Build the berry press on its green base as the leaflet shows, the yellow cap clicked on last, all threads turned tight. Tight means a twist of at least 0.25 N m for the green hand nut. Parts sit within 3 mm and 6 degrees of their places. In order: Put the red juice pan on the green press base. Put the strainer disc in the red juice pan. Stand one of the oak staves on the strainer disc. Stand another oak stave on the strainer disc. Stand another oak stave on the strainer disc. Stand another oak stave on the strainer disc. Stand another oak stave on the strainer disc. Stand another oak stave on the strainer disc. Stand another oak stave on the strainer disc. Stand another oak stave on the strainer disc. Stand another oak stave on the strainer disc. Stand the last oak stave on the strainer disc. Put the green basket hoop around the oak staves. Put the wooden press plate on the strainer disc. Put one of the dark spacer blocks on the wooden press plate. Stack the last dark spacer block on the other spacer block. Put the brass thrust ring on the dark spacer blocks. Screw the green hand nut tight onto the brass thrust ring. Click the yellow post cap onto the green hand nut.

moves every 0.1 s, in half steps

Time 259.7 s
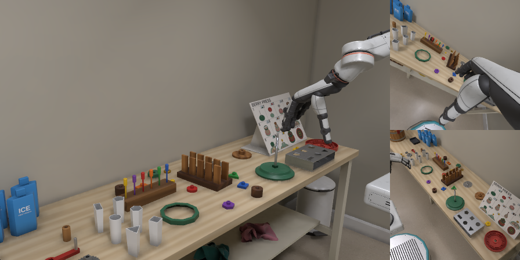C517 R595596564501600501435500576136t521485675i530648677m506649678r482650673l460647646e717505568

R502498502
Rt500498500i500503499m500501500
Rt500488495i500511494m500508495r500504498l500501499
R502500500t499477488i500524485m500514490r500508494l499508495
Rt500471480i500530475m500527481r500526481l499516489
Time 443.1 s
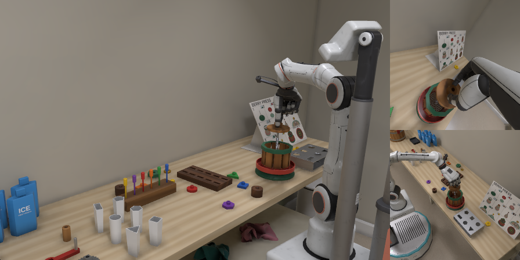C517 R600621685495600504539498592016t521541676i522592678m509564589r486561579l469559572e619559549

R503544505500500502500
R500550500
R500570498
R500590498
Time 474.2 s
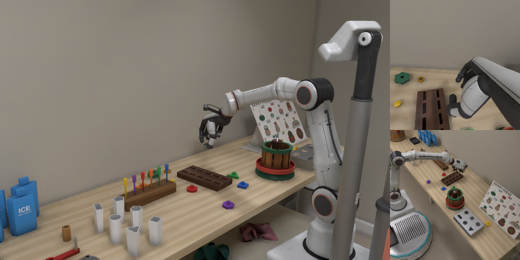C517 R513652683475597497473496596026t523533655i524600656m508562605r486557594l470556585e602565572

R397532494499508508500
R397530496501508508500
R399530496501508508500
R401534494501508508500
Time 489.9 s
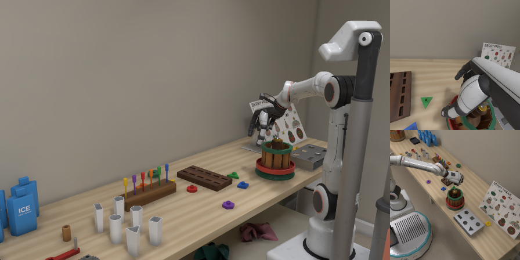C517 R570640682471596497481497598070t522501677i521622678m509562605r486557594l469555585e619559553

R393518485501500494500t500508499
R395518485501500494500t500512500
R393520485503502494500t500501500i500498500
R395518485503502496500t500503500i500495500m500500499r500500499l501500499
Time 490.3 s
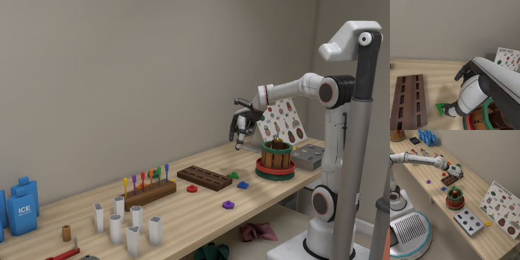C517 R547645679477597499482497598060t522508677i521618678m509562605r486557594l470555585e615560556

R393518485501500496500i500500501m500501500r500499500l501500500
R397518486501500496500t500505500i500502500
R395520485501500496500t500504500m500500501r500500501
R393518485501500494500
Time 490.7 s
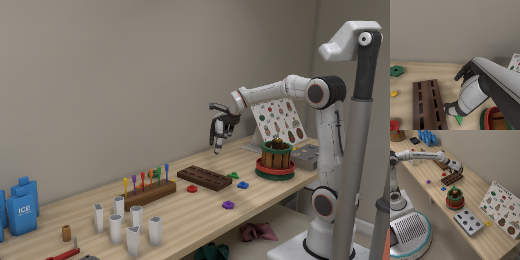C517 R524649676481598499482498598056t522513677i521619678m509562606r486557594l470555585e608561563

R393518485501500494500
R395518483501500496500
R397520484501500496500
R395518485503500494500
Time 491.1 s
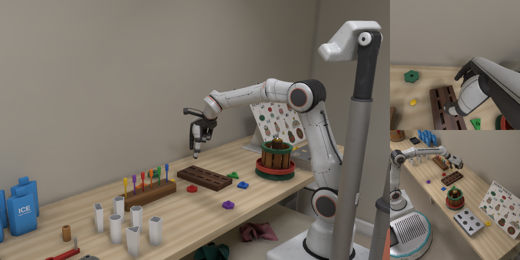C517 R504653673486599499482498598055t522514677i521619678m509562606r486557594l470555585e595566570

R397518486503500494500
R395518485501500496500
R395518485501500496500
R393518485501500496500
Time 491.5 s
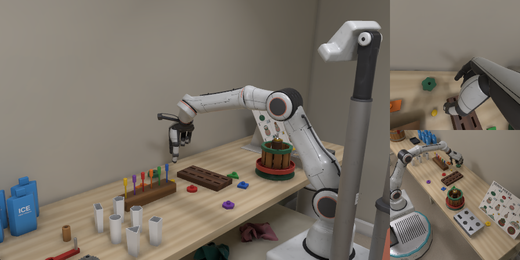C517 R478658670491600500482499598055t522514677i521619678m509562606r486557594l470555585e579575576

R399522486501500496500
R411538488503498496500
R432552492503498496500
R460552495
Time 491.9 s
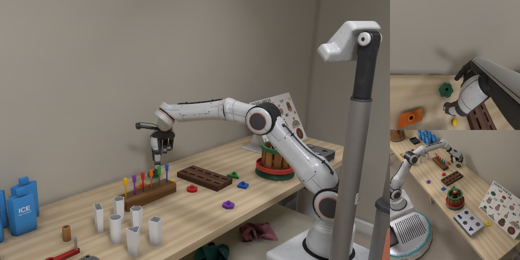C517 R461667667496600501482499598055t522514677i521619678m509562606r486557594l470555585e563589580

R486540498
R500520500
hold
hold
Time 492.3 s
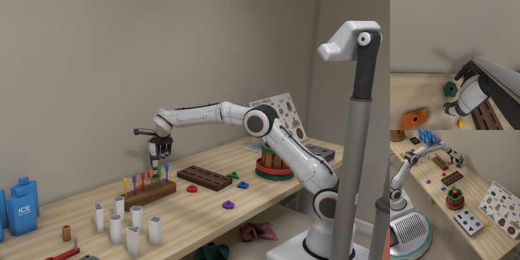C517 R460672667495600501482498598055t522514677i521619678m509562606r486557594l470555585e561591581

R504496501
hold
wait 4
R504496501
hold
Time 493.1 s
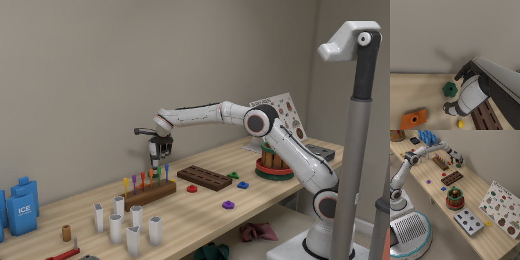C517 R460671667495600501482498598055t522514677i521619678m509562606r486557594l470555585e562591581

hold
hold
R504516513500502500500
R504534525
R502538521
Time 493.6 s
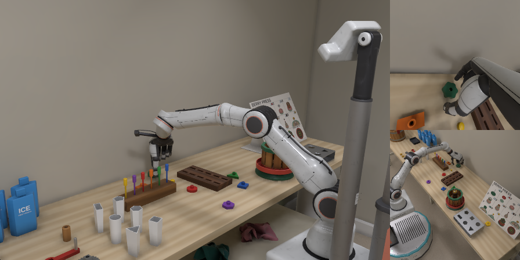C517 R460674669495600501482498598055t522514677i521619678m509562606r486557594l470555585e561593583

R501526506500500502500
R502512500
hold
hold
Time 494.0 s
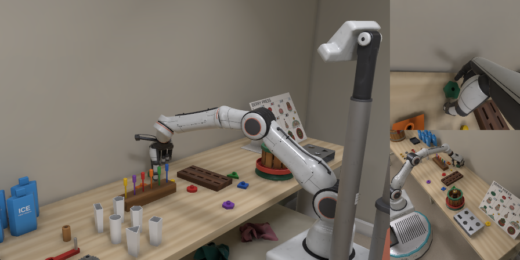C517 R460679671494600501482498598055t522514677i521619678m509562606r486557594l470555585e560594583

hold
Rt500506500i500494500
Rt500511500i500489500
Rt500512500i500488500
Rt500511500i500488500
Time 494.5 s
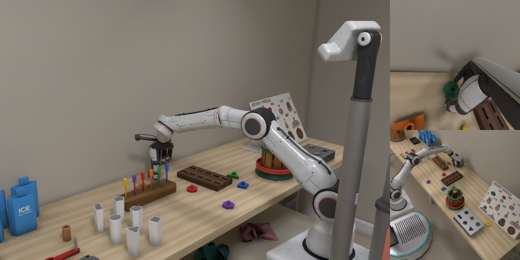C517 R460679671494600501482498598041t522523677i521609678m509562606r486557594l470555585e560594583

Rt500509500i500488500
Rt500509500i500495500
Rt500503499i501495499m500500499r500500499
Rt501514497i502484496m500500496r500500496l500501497
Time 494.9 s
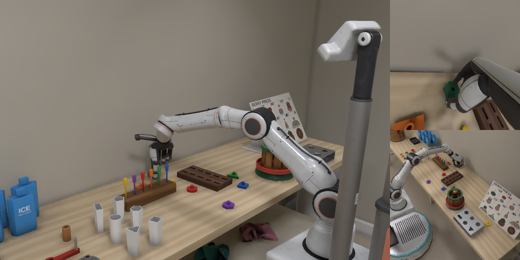C517 R460679671494600501482498598032t522529677i522604678m509562605r486557594l470555585e560594583

Rt502525494i503472493m500499495l501500496
Rt502529493i503471492m500500495r500500496l501501496
Rt502531492i504469491m500500495r500500496l501501496
Ri504469492m500500496r500500496
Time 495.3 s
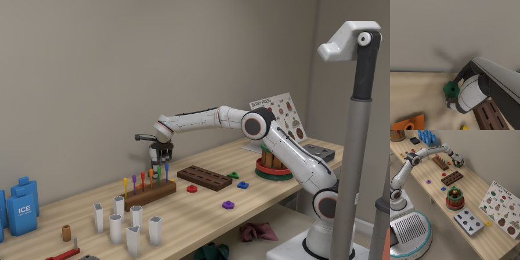C517 R460679671494600501482498598030t522530676i521602678m509561600r486557590l470556580e560594583

Rm500500496r500501496l500501497
Rm500500496r500501496l500501497
Rm500500496r500501496l500501497
R502486500m500500496r499501496l500501497
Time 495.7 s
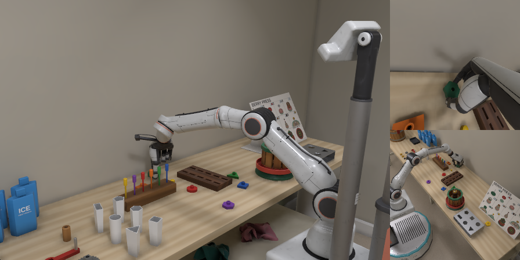C517 R460679671494600501482498598030t522530676i522601678m509562594r486558584l470558576e560594583

R502464500
R506432499m500501497r499501497l500501498
R514404499
R530394501m500502498r500502498
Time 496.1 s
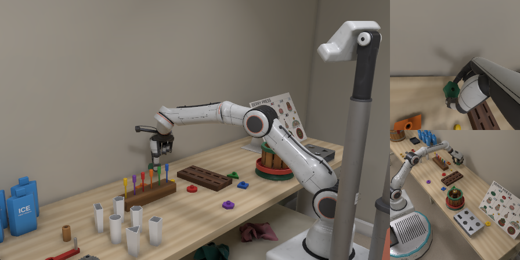C517 R461667671494600501482498598031t522530676i522602678m509562590r486559580l469559573e562591582

R552400505
R572418507
R588432508
R602450508
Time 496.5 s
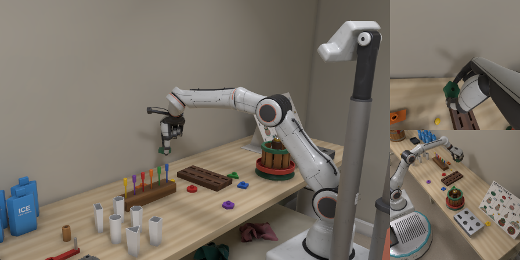C517 R475649673494600501483498598031t522530676i522602678m509564589r486560579l469559573e574579579

R608466509
R610474512
R612476512
R614476510
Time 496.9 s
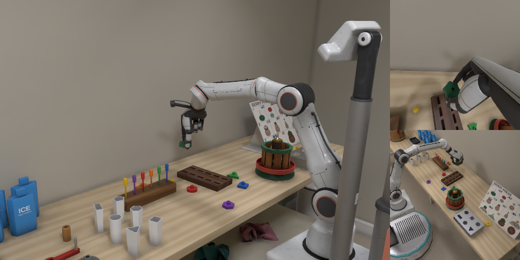C517 R498643675494600501482498598031t522530676i522602678m509564589r486560579l469559573e590569573

R610476510
R612476510
R612476510
R610476510
